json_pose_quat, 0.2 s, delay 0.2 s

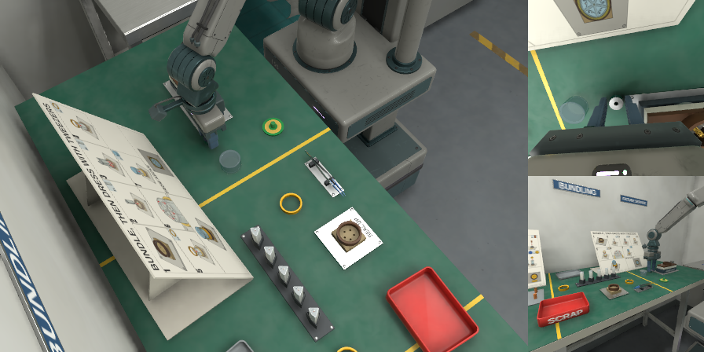R 468 118 22, 0 0 -100, -2 -100 0, 32. Camera 697 757 980, -25 -44 -86, -83 56 -5
{"arm": {"position": [0.468, 0.118, 0.022], "rotation": [0.002, 1.000, -0.010, 0.000], "gripper": 0.032}}

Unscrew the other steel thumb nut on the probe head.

{"arm": {"position": [0.465, 0.097, 0.069], "rotation": [0.002, 0.928, -0.373, 0.000]}}
